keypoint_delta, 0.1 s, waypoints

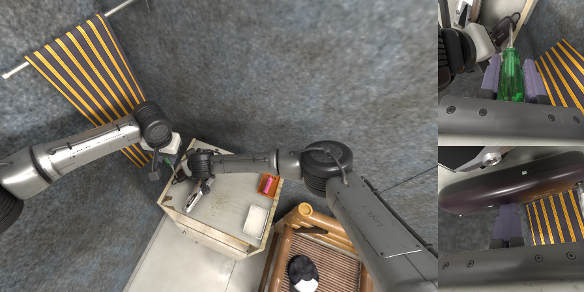R -104 714 349, -33 82 48, -83 0 -56, 0. L -156 574 296, 0 100 -1, -98 1 18, 28. Base. Head -10 60. Camera 767, 0 87 50, 100 0 0

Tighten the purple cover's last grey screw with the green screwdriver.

R500503499502500500502500500 L500505498532500506469500497 B500500500
